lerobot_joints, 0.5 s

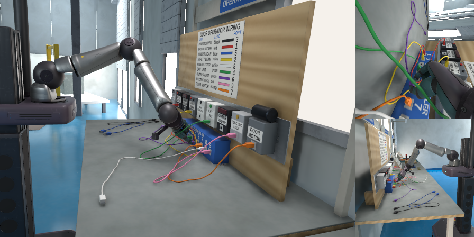R joints 2 69 -40 85 -72 -80 -16, 645 -121 48, 72 1 -69, -1 100 0, 3, tips 15 34 124, 16 59 126, 6 45 62, -10 42 56, -22 42 51. Torso joints 721. Base. Camera 228 -1167 392, 32 93 -21, 95 -31 6
{"j1.pos": 1.6, "j2.pos": 68.9, "j3.pos": -39.8, "j4.pos": 85.2, "j5.pos": -71.7, "j6.pos": -79.9, "j7.pos": -15.7, "grip.pos": 4, "thumb_x.pos": 14.5, "thumb_y.pos": 33.9, "thumb_z.pos": 124.4, "index_x.pos": 15.6, "index_y.pos": 59.1, "index_z.pos": 125.6, "middle_x.pos": 6.4, "middle_y.pos": 45.5, "middle_z.pos": 62.3, "ring_x.pos": -10.4, "ring_y.pos": 42.2, "ring_z.pos": 56.2, "little_x.pos": -22.0, "little_y.pos": 42.0, "little_z.pos": 50.7, "t1.pos": 720.6, "forward.pos": 0.0, "left.pos": 0.0, "turn_left.pos": 0.0}

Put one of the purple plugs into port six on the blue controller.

{"j1.pos": 1.4, "j2.pos": 68.9, "j3.pos": -39.8, "j4.pos": 85.1, "j5.pos": -71.1, "j6.pos": -79.1, "j7.pos": -15.9, "grip.pos": 0, "thumb_x.pos": 17.1, "thumb_y.pos": 51.7, "thumb_z.pos": 117.9, "index_x.pos": 18.6, "index_y.pos": 41.3, "index_z.pos": 118.7, "middle_x.pos": 6.3, "middle_y.pos": 45.5, "middle_z.pos": 62.2, "ring_x.pos": -10.1, "ring_y.pos": 42.0, "ring_z.pos": 56.5, "little_x.pos": -21.5, "little_y.pos": 41.5, "little_z.pos": 51.0, "t1.pos": 720.6, "forward.pos": -0.1, "left.pos": -0.1, "turn_left.pos": 0.0}
